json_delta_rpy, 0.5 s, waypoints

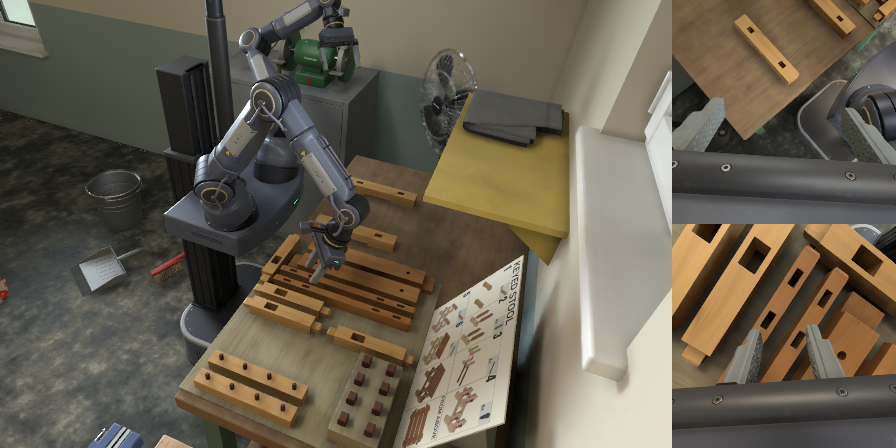R 395 -284 79, -38 -14 -92, -61 78 14, 41. L 193 385 377, 43 -44 -79, -71 -71 0, 110. Base. Camera 733 -1076 928, -26 74 -62, 92 38 5

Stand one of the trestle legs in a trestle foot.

{"right": {"position": {"x": -5.5, "y": -63.5, "z": 0.6}, "rotation": {"roll": -7.2, "pitch": -2.2, "yaw": -33.7}}, "left": {"position": {"x": 0.1, "y": -0.2, "z": 0.0}}, "base": {"forward": 0.1, "left": 0.2, "turn_left": 0.0}}
